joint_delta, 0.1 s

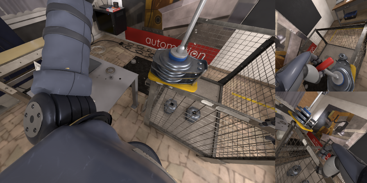R joints -2 56 19 126 91 -59 -22, 460 -272 1005, 33 33 -88, 62 63 47, 30, tips 15 24 125, 24 69 125, 6 69 125, -10 40 66, -21 39 60. L joints 127 34 -74 84 98 -97 33, 506 123 1324, 0 0 -100, -92 40 0, 9, tips 17 -39 122, 22 -64 125, 3 -61 125, -10 -43 56, -22 -42 51. Torso joints 655. Base. Head 38 54. Camera 112 47 1357, 46 36 -81, 62 -79 0

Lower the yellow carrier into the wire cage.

R494498507504500499499499t500500500i500500500m500500500r500500500l500500500 L510494505489502494498491t503469482i499519492m502516491r500501500l501501501 T501 B502500502
